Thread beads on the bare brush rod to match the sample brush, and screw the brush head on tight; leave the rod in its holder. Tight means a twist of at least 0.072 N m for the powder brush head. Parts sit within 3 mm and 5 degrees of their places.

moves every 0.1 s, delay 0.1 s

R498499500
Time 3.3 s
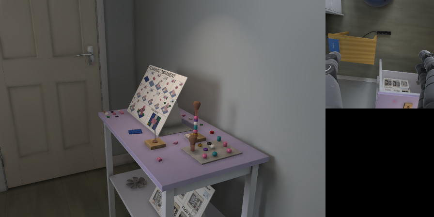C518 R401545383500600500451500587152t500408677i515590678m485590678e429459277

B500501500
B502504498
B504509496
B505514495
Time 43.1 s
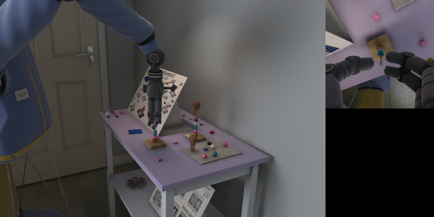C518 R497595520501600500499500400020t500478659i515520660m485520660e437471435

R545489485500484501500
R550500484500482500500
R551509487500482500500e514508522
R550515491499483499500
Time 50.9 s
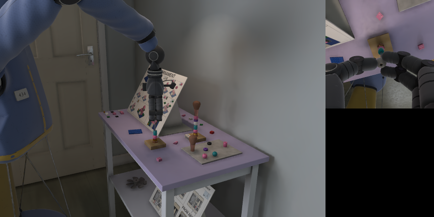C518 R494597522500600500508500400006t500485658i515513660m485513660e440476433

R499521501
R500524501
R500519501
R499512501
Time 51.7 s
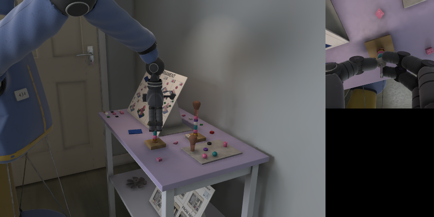C518 R494609522500600500508500400006t500485658i515513660m485513660e444482432

hold
R499499501500501500500t500503499i500497499m500497499
R499498501500502500500t500501500i500499500m500499500
R499498500499502500500t500499500i500501500m500501500
R499497501499502500500t500498500i500502500m500502500
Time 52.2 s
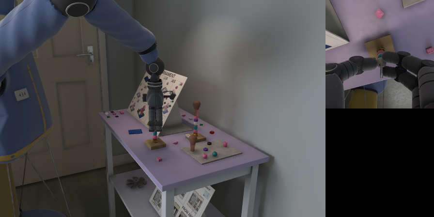C518 R494609522500600500507500400006t500484659i515513660m485513660e444482432

R499490501t500497499i500503499m500504499e497495501
R500481501t500496500i500504500m500505500e493490499
R502467500500501500500t500495500i500506500m500506500e489484499
R506459497500502500500t500497500m500504500e487481499
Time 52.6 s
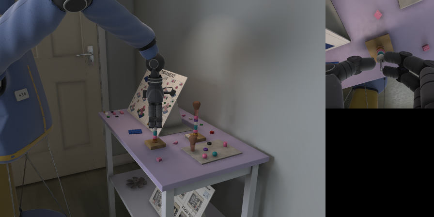C518 R494601521500600500505500400016t500480659i515518660m485518660e441478433

R521467489500504500500
R535484482500506500500
R545497480500507500500
R547503482499507500500
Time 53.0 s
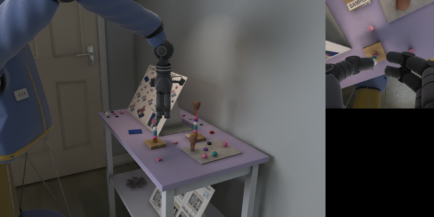C518 R507592514500600501497501400020t500478659i515521660m485520660e440476433

R546508486499507500500
R546511490499507499500e516515517
R547514492499507499500e518517521
R547517494500507499500e520521523
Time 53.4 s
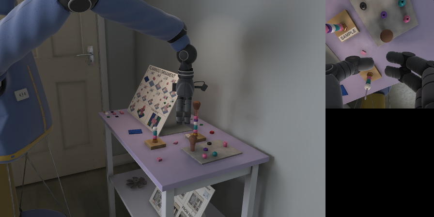C518 R528597509499600500487500401020t500478659i515521660m485520660e447481440

R544523495500507499500e522526522
R538528496499506498500
R526530498499504498500
R513530500
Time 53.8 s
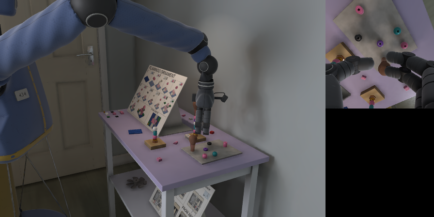C518 R544608506499600500478500402020t500478659i515521660m485520660e455492448

R504524500500501499500
R501516500
R500507501
hold
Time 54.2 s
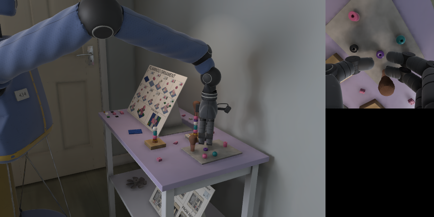C518 R546616506499600500477500403020t500478659i515521660m485520660e457497448

R499499501
hold
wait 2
R499505501500499500500t500503500i500499500m500499500
R499512501500498499500t500505499i500497499m500498499
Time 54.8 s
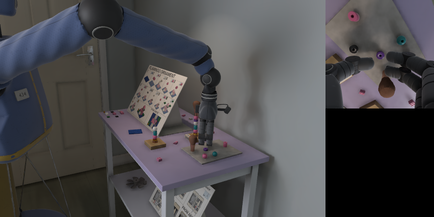C518 R546616506500600500477500403020t500478659i515521660m485520660e457497448

R499515500500498499500t500502500i500499500m500499500
R499512500t500502499i500498499m500499499
R499508501t500498500i500499500m500499500
R499505502
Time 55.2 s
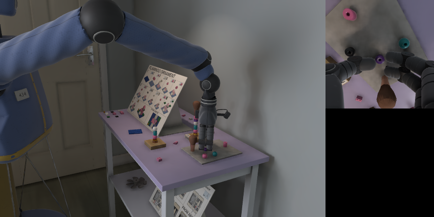C518 R546622506500600500480500402015t500482658i515519660m485519659e458500447

Rt500498501m500500501
Rm500500501
hold
hold
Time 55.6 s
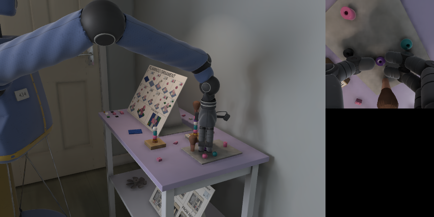C518 R546624506500600500480500402016t500480659i515518660m485519660e459501447

Rt500505500i500495500m500495500
hold
Rt500505500i500495500m500495500
Rt500504500i500495500m500495500
Rt500503500i500495500m500495500
Rt500499500i500495500m500499500
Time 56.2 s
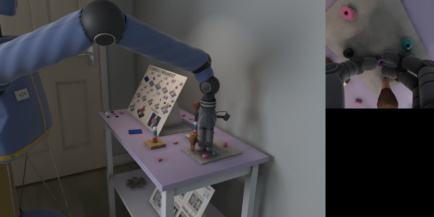C518 R546624506500600500480500402005t500485659i515512660m485513661e459501447

Rt500500499i500499500m500498499
Rt500503498i500500499m500497498
Rt500505498i500500499m500496498
hold
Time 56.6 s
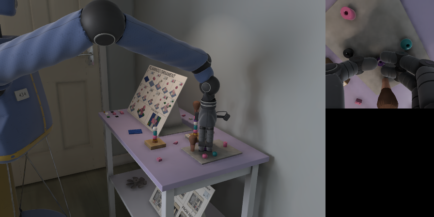C518 R546624506500600500480500402004t500485659i515510660m485513661e459501447

Rt500503498m500497498
R499497500
R499493500m500496498
R499485501
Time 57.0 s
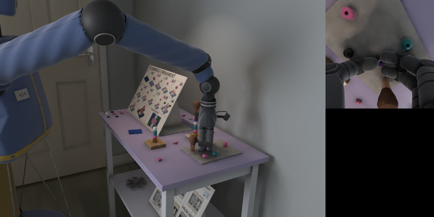C518 R546623506500600500480500402004t500486659i515510660m485514661e458500446

R499475501
R495465502
R489457502
R479456503499499501500
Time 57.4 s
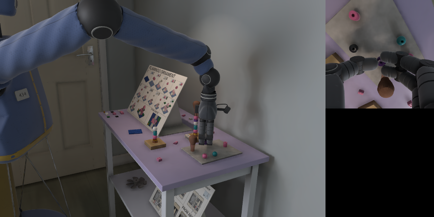C518 R545612506501600500480501402004t500486659i515510660m485514661e454492446

R468462505
R459471507m500495497e483479484
R455478506t500503498e482481481
R452482509500499501500
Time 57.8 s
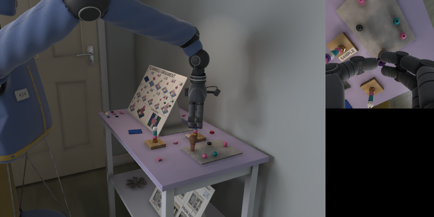C518 R530597508501600500480500402004t500485659i515510660m485514661e446481439

R451485512
R451488515
R452492518500499501500
R456495519
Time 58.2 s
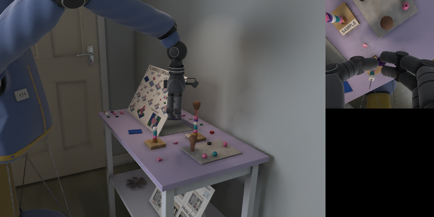C518 R510592513501600500481500402004t500486659i515510659m485514661e440476432

R463498518e497496498
R472500514
R480499512
R488499507
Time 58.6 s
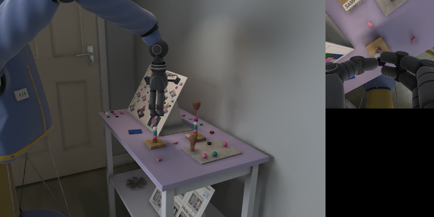C518 R496591520501600500482500402004t500486659i515510659m485514661e438474431

R495499504t500502499i500501500
hold
R499499501
hold
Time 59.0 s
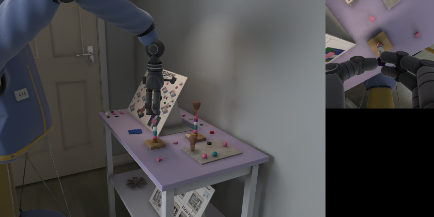C518 R494591521500600500482500402004t500485659i515510659m485513661e438475431

R499500501
R499502502
R499504502i500500501
R499505502
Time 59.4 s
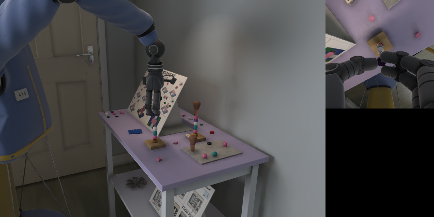C518 R494592521500600500482500402004t500485659i515510659m485513661e439475431

R499504501
R499504501
R499504501t500503498
R499504501
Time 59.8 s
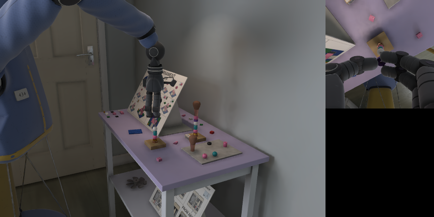C518 R494594521500600500482500402004t500485659i515510660m485513661e440477431

R499504501
R499504501
R499503501
hold
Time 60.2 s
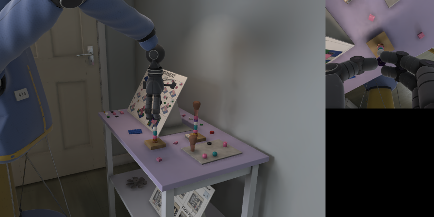C518 R494597522500600500482500402004t500485659i515510660m485513661e441478431

hold
hold
R500506501
R500512501
R499514501
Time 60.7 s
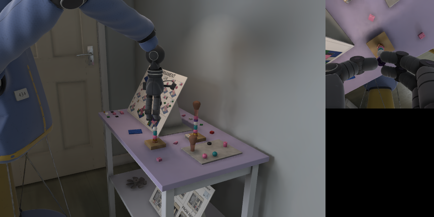C518 R494599522500600500482500402004t500485659i515510660m485513661e442479431

R498512501
R499508501
R500503501
R499500501
